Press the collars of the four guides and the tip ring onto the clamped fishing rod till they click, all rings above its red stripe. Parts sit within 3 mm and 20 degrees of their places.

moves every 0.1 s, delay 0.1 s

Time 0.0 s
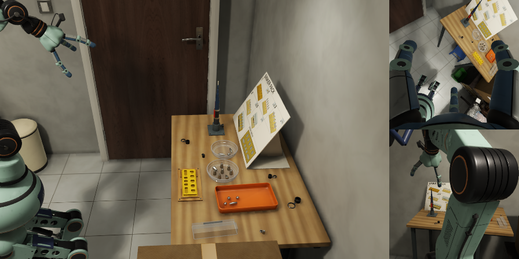C534 R392626558560573532546501411142t500418647i571541647m429541647e287610490

hold
B502500500
B509499500
B518498500
B526497500
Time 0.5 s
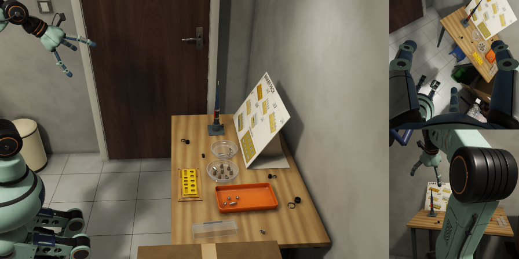C534 R393626558560573532546501411142t500418647i571541647m429541647e288610491

B535496500
B542495500
B548495500
B554494500
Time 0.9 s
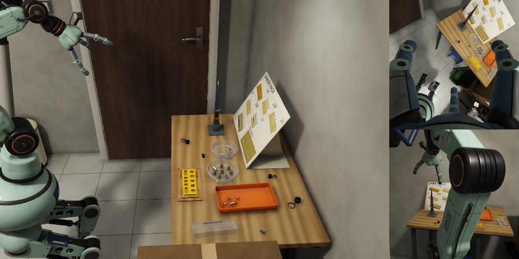C534 R410626563560573532546501411142t500418647i571541647m429541647e302610494

B559493500
B564493500
B566493500
B568492499
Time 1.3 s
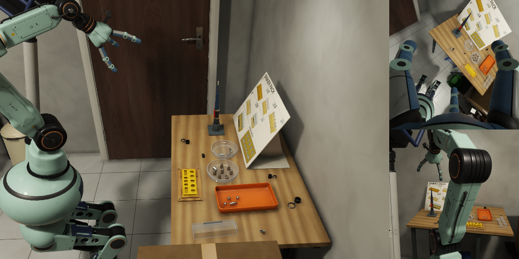C534 R436626570560573532546501411142t500418647i571541647m429541647e327610501

B569492499
B569492500
B567492500
B565493500
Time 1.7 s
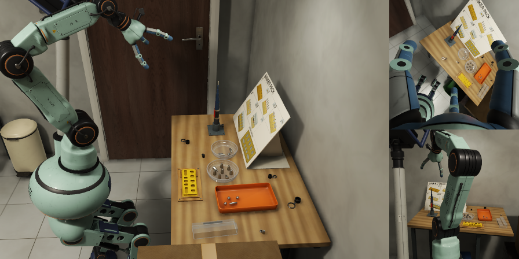C534 R462626577560573532546501411142t500418647i571541647m429541647e356610509

B562493500
B557494500
B551494500
B545495500
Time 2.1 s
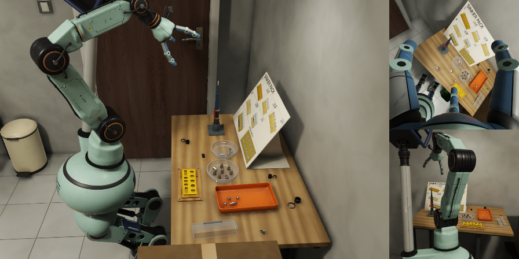C534 R492626584560573532546501411142t500418647i571541647m429541647e383610516

B537496500
B529497500
B521497500
B513498500
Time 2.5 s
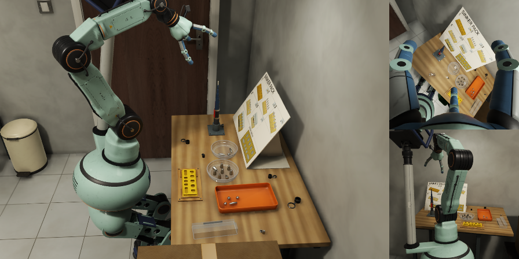C534 R506626589560573532546501411142t500418647i571541647m429541647e399610521

hold
hold
hold
hold
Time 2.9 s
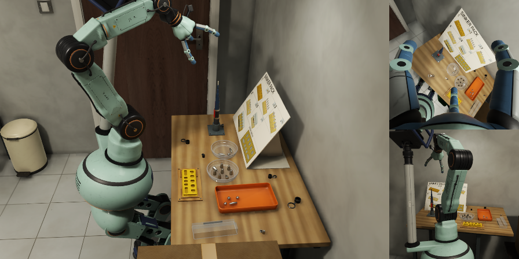C534 R508626589560573532546501411142t500418647i571541647m429541647e403610521

hold
hold
hold
R510499503499499500500t500507500i494497500m506497500
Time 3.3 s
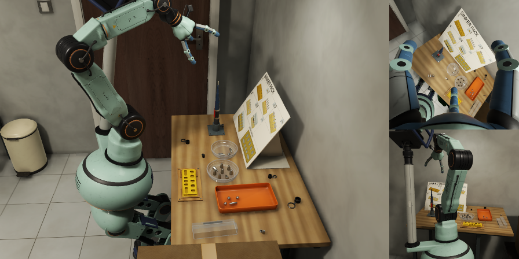C534 R508626589560573532546501411142t500418647i571541647m429541647e402610521

R522499506498499501500t500512500i490494500m510494500
R536501508497498502500t500511500i490494500m510494500
R545502506496497502500t500509499i491495499m509495499
R551505501495496502500t500506500i491495500m509495500
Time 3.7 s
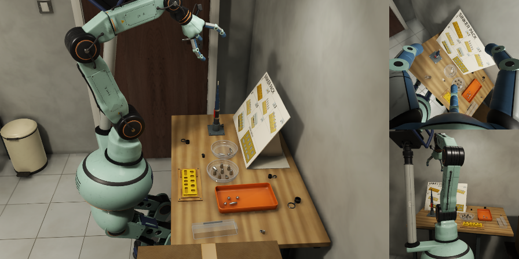C534 R520626591558576530548498412123t500430647i560535647m440535647e407606531

R552510496495496502500t500505500i490495500m510495500
R549514489494496502500t500505500i490494500m510494500
R545517482494496502500t500507500i490494500m510494500
R541520476495496502500t500508500i490494500m510494500
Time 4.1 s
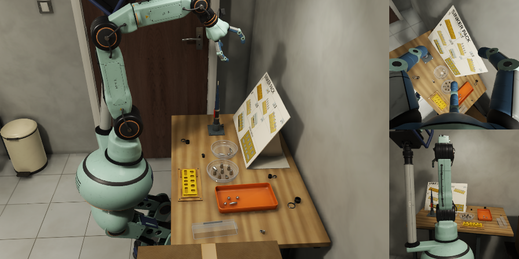C534 R541632588552581527554493416101t500438647i549528647m451528647e424601548

R538524471494496502500t500508500i490494500m510494500
R534526467493496503500t500508500i490494500m510494500
R530527463494495503500t500509500i490494500m510494500
R526528461494495503500t500509500i489494500m511494500
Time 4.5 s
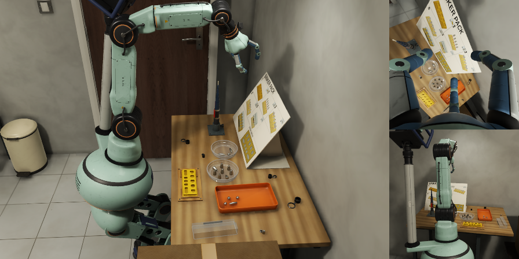C534 R557642574546585524560489421076t500448647i537521647m463521647e439601554

R523529460493495503500t500511500i489494500m511494500
R521529460493495503500t500512500i490494500m510494500
R521529459494495504500t500512500i495497500m505497500
R521529459494495504500t500512500i497498500m503498500
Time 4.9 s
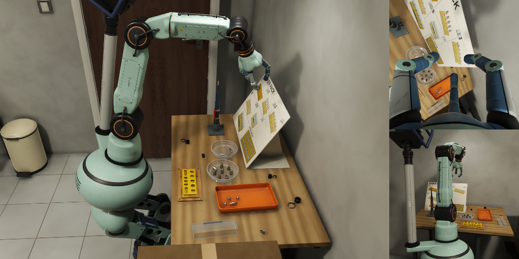C534 R567655556540590519567486428048t500461647i525514647m475514647e453603555

R520529459493495504500t500503499i495497498m505497498
R520530458493494504500t500512496i482490492m518490492
R521529459494494504500t500504499i496497498m504498498
R521529459494495504500t500514496i488493494m512493494
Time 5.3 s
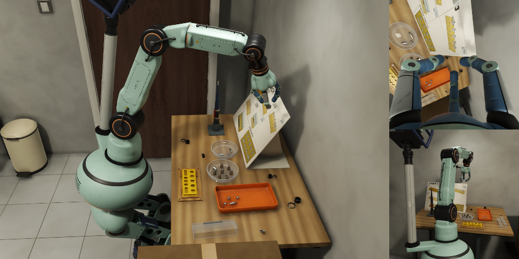C534 R576669538532594514575484435024t500473645i514508643m486508643e468608550

R520529459494495504500t500499502i509505504m490505504
R520529459495494504500t500498502m491505504
R521529459495494504500
R521530458495495504500
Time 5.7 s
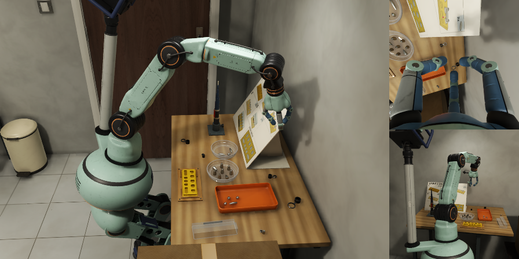C534 R585682519524597510581485444031t500475646i519511646m480511646e484616542

R520530459495495504500
R520532460495494504500i501501500
R520534462495495504500
R519537465496495504500
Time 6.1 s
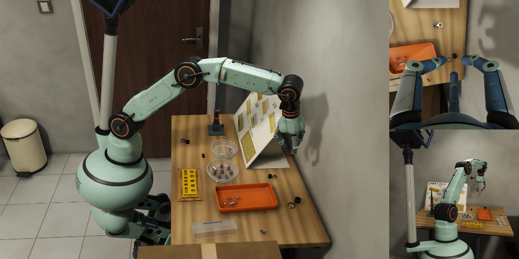C534 R593695501517598505587488452035t500474646i522513646m478513647e499631532

R518541468496495504500
R515543474496495503500
R512543481497496502500
R508535489498497502500
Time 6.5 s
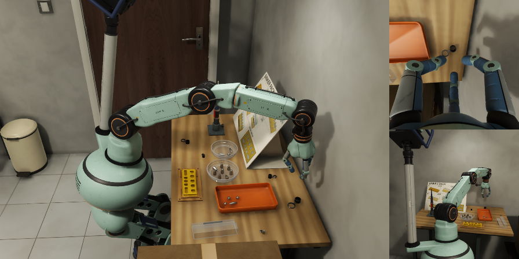C534 R600714489511599501591491459036t500474646i522513646m478513647e512651522

R505524495498498502500
R503512499
R501504500
hold
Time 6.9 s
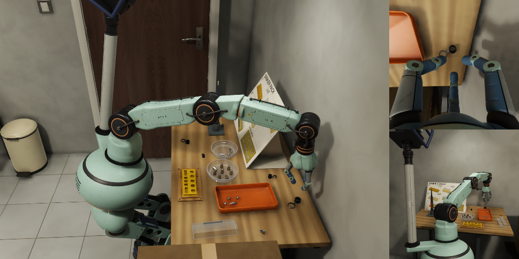C534 R602723486508600499592492462036t500474646i522513646m478513647e516661520

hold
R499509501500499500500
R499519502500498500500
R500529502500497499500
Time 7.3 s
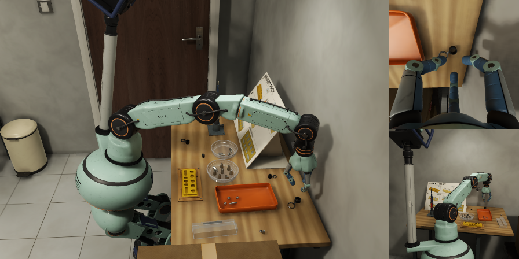C534 R601726487508600499592492462036t500474646i522513646m478513647e516661520

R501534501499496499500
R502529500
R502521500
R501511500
